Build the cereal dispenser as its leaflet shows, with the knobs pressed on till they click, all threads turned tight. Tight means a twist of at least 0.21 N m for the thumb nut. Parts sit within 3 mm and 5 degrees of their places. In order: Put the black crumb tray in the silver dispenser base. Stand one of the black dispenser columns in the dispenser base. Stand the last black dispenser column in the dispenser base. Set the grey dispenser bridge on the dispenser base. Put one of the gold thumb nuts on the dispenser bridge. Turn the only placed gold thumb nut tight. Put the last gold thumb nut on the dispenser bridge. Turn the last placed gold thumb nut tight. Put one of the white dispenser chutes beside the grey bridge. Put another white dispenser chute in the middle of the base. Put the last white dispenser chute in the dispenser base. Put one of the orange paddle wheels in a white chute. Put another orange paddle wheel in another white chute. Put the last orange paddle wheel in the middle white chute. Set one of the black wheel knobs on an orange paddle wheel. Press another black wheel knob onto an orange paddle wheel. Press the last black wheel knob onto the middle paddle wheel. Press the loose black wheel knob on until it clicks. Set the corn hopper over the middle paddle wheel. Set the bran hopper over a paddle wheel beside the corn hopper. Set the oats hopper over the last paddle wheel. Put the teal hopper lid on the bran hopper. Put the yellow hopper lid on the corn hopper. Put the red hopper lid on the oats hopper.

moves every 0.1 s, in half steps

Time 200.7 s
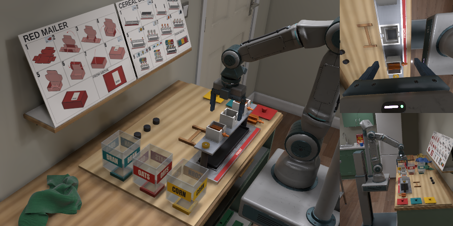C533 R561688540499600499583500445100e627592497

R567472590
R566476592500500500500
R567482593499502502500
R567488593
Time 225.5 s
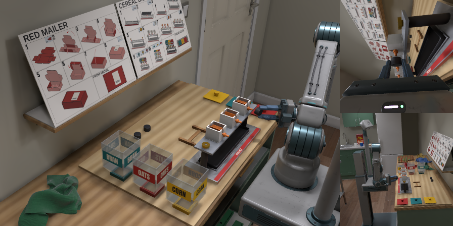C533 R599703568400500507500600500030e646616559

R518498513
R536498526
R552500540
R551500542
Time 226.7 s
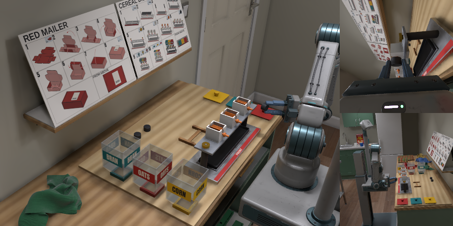C533 R608703577400500507500600500030e648617560

R468502470
R456502459
R458502463
R462500480
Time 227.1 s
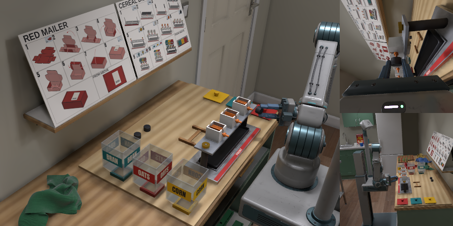C533 R599703570400500507500600500030e646616559

R470500498
R478500510
R484500510
R489500509
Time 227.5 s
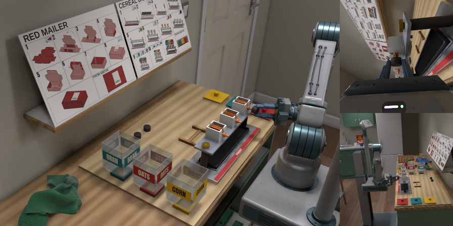C533 R596703571400499506499600500031e644616559

R489502509
hold
hold
R505502497
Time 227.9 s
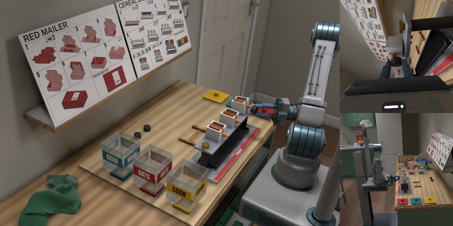C533 R595703571400499506499600500030e643616560

R515502492
R522500487500500500500
R523500486
R514500491
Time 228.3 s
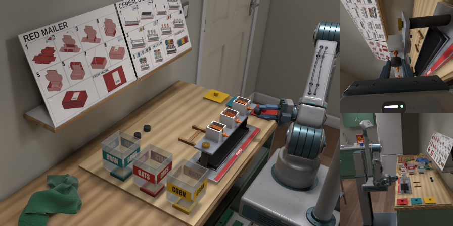C533 R599703569400500507500600500030e645616559

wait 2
R500500500
hold
R510500506
R525500520
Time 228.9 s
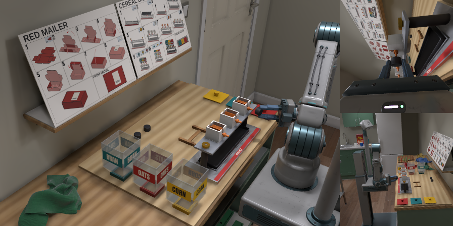C533 R600703569400500506500600500030e646616559

R543500532
R554500539
R541498535
R512498523
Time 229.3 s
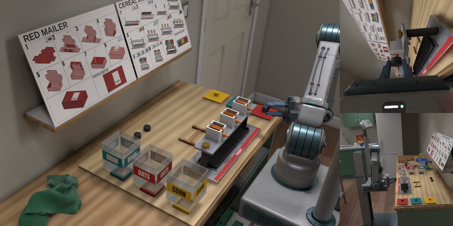C533 R609703576400500506500600500030e649618559

R489498512
hold
hold
hold
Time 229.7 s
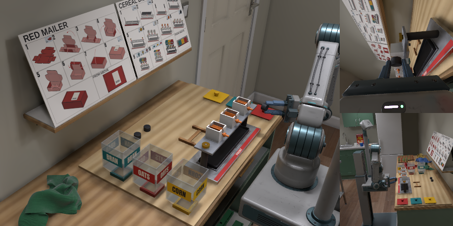C533 R608703577400500506500600500030e648618560

R483500483
R465502467
R453502456
R455502461
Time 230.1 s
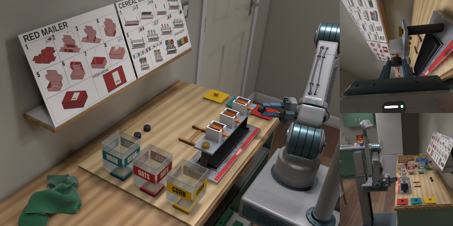C533 R602703572400500507500600500030e646617559

R462500477
R470500495
R476500509
R482500511
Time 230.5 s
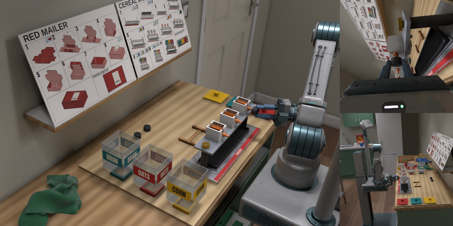C533 R596703570400500506500600500030e644616559

hold
R496500505
hold
hold
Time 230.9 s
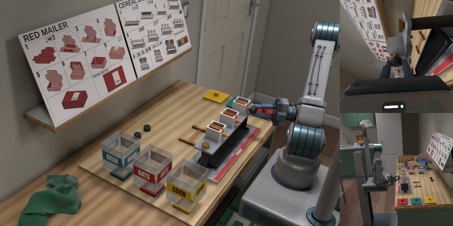C533 R594703571400500506500600500030e643616560

R495500503
R489500506
R486500509
R485502511
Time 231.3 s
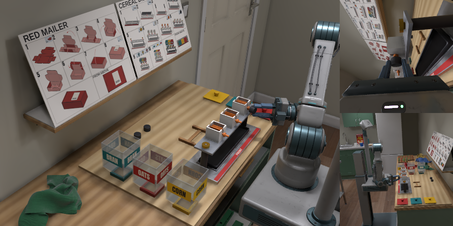C533 R594703571400499506499600500030e642616560

hold
R486504509
hold
hold
R493504505
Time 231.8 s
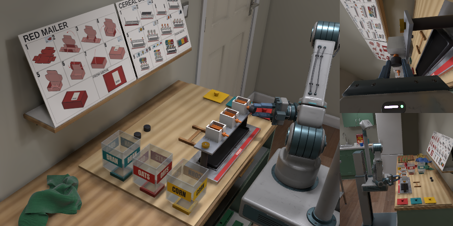C533 R594702571400499505499600500030e642616560

R499504502
R501504498
R505504497
R505502497
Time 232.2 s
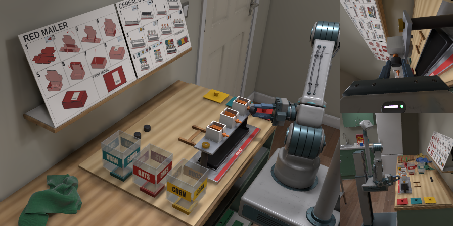C533 R594703570400500506500600500030e643616560

hold
hold
hold
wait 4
R503500500
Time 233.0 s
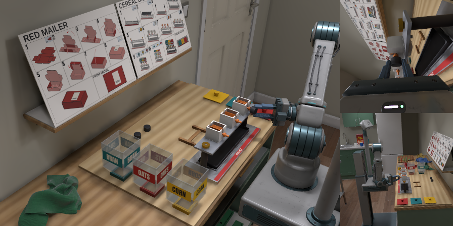C533 R594703570400500506500600500030e643616560

hold
R503500500
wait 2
R503500500
hold
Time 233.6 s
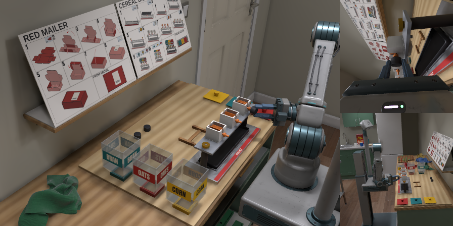C533 R595703570400500506500600500030e643616560

R503500500
hold
hold
R496500505
R491500508
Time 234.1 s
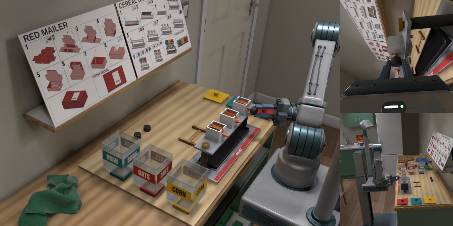C533 R595703570400500506500600500030e643616560

R486500509
R488502508
R489502506
hold
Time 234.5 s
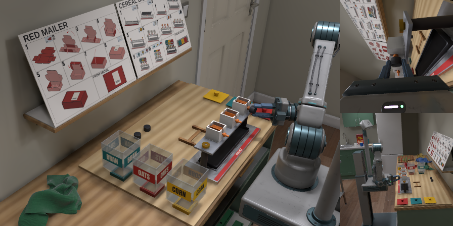C533 R594703571400499506499600500030e642616560

hold
R497502503
R500502500
R505502497
R508502494
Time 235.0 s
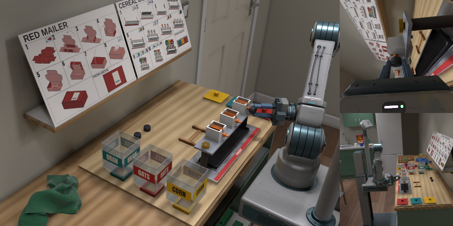C533 R594703571400499506499600500030e643616560

hold
R504500498
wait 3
R503500500
hold
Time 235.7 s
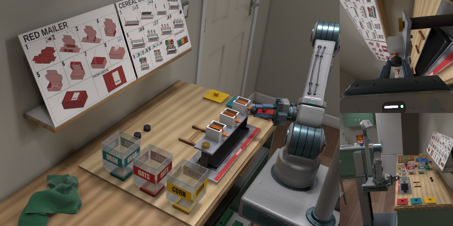C533 R595703570400500506500600500030e643616560

hold
hold
R499500502
R495500503
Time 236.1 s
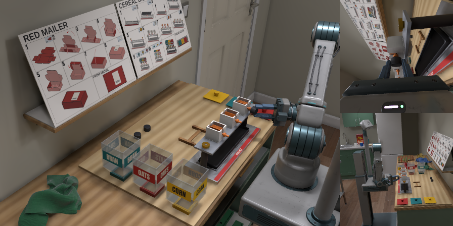C533 R595703570400500506500600500030e643616560

R493500502
R496500502
hold
hold
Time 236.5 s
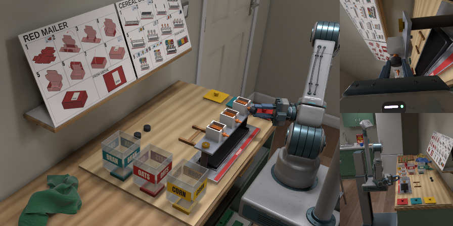C533 R594703570400500507500600500030e643616560

hold
hold
R498500499
hold
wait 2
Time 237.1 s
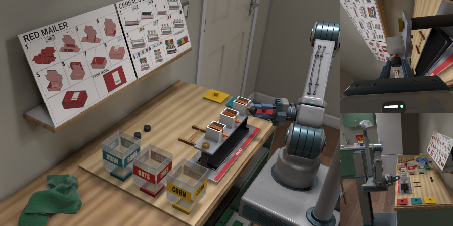C533 R594703570400500506500600500030e643616560

R500500500500500500517
hold
hold
hold
R511500499
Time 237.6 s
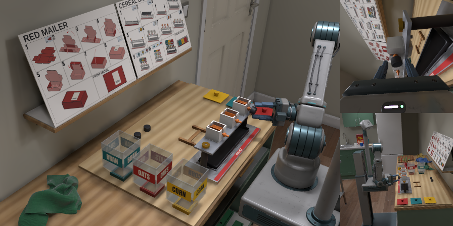C533 R594703570400500506500600500047e643616560

R535500499
R554494496
R559484496497500497500
R544460496492496493500
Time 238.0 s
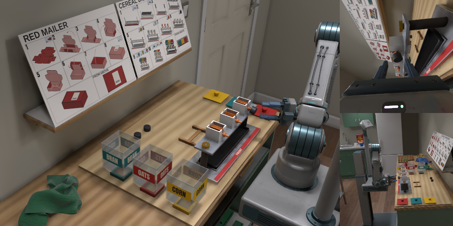C533 R603702570400500507500600499047e646615557

R522424496485494487500
R498404496480492483503
R483404498477492480500
R466422502476492482500
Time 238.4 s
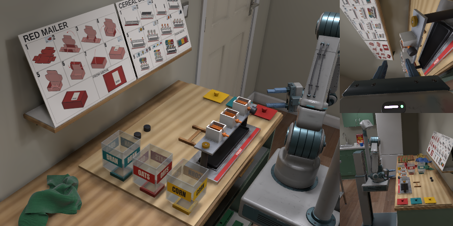C533 R604685569401512501512599487050e636600537

R447444506476492482500
R421468508478494483500
R402486512478494483500
R392498514476494482500
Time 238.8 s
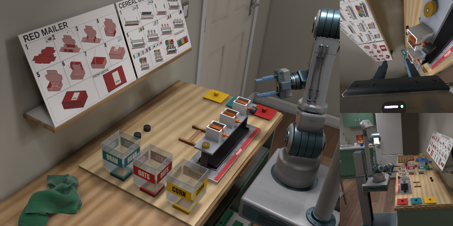C533 R590677571403524493525593473050e627595524

R386504515476494482500
R386504515477496480500
R386506515477496480500
R386504515477496480500
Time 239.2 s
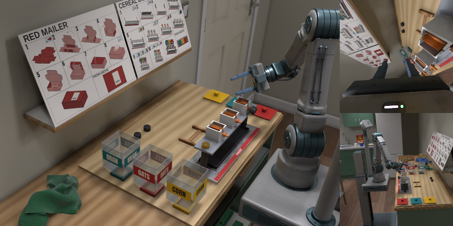C533 R568678574408535485538583460050e621594522

R386506515477496480500
R386504515477496480500
R388504513477496480500
R389510515477496480500
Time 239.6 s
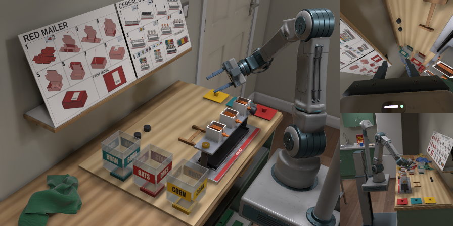C533 R545679577414544475550570449050e615596527

R393516516479498479500
R397526514479498479500
R403536511479498479500
R410550512479498479500
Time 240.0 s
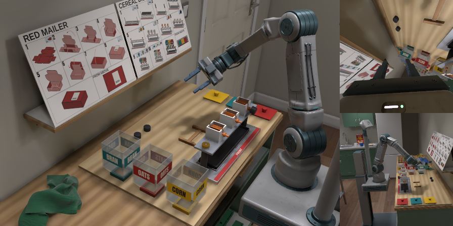C533 R525683580422552466561553441050e605601537

R416560511479498479500
R421570511479498479500
R426580509479498479500
R430588508482498479500
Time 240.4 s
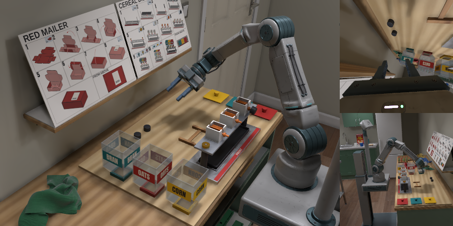C533 R508697582431557456569533435050e592611551

R432592507482498479500
R432590507480498477500
R431590509480498477500
R435586504482498479500
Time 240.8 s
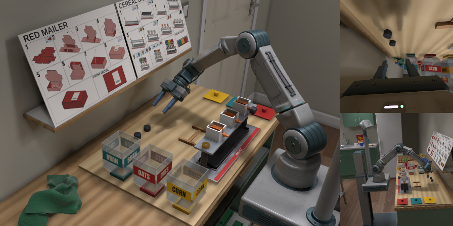C533 R494715583441561447574513434050e577628561

R440580498486498483500
R448566489489500488500
R459552480
R473532479498502499500
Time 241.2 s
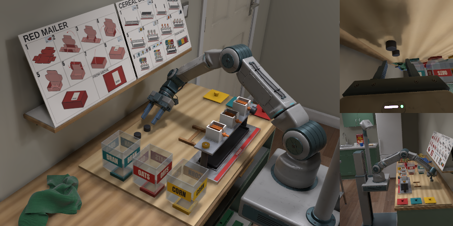C533 R484729582447561441575500434050e566643565

R488514487
R497502497500500500500
hold
hold
